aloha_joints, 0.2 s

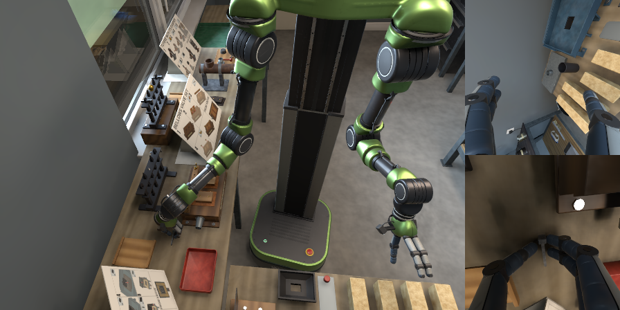R joints 30 8 71 -31 -55 -116, 466 -483 18, 5 7 -100, -17 98 6, 14, tips 0 -17 145, 12 14 147, -12 14 146. L joints 21 -15 131 4 -100 3, 469 359 275, 78 28 -56, -50 -27 -83, 126, tips 0 75 145, 12 -74 147, -12 -74 147. Torso joints 772. Base. Camera 915 0 1214, -60 -23 -77, -29 96 -6
[0.363, -0.255, 2.281, 0.062, -1.744, 0.056, 1.00, 0.000, 0.075, 0.145, 0.012, -0.074, 0.147, -0.012, -0.074, 0.147, 0.524, 0.136, 1.240, -0.542, -0.964, -2.022, 0.11, 0.000, -0.017, 0.145, 0.012, 0.014, 0.147, -0.012, 0.014, 0.146, 0.772, 0.000, 0.000, 0.000]

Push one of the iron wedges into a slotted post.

[0.362, -0.253, 2.280, 0.061, -1.746, 0.057, 1.00, 0.000, 0.075, 0.145, 0.012, -0.074, 0.147, -0.012, -0.074, 0.147, 0.523, 0.138, 1.228, -0.537, -0.963, -2.020, 0.05, 0.000, -0.014, 0.145, 0.012, 0.009, 0.147, -0.012, 0.009, 0.146, 0.772, 0.000, 0.000, 0.000]
